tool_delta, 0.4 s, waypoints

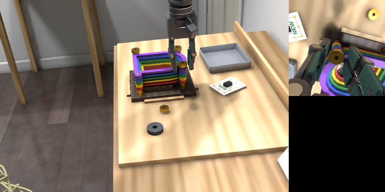R 70 519 985, 0 100 -1, -100 0 -3, 35. Camera 640, -4 54 84, 100 8 0

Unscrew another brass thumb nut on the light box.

R501500499500501536478
